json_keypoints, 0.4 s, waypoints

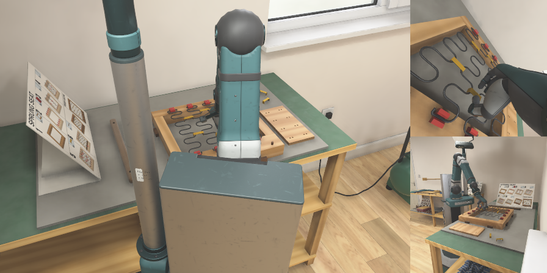R 465 88 75, 0 -19 -98, 90 44 -8, 12, tips 17 28 107, 17 65 108, 7 44 72. Base. Camera -540 -33 830, 78 14 -61, 17 -99 -1
{"arm": {"points": [464.7, 110.8, 192.9, 450.8, 81.3, 76.3, 479.3, 95.1, 73.8], "thumb": [17.0, 27.7, 106.7], "index": [17.4, 65.2, 107.8], "middle": [6.5, 43.8, 72.1]}, "base": [0.0, 0.0, 0.000]}

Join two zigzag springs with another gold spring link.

{"arm": {"points": [464.6, 111.1, 224.6, 450.9, 81.6, 108.0, 479.2, 95.3, 105.5], "thumb": [17.1, 27.7, 106.5], "index": [17.5, 65.9, 107.5], "middle": [6.5, 43.9, 73.6]}, "base": [0.1, 0.0, 0.000]}
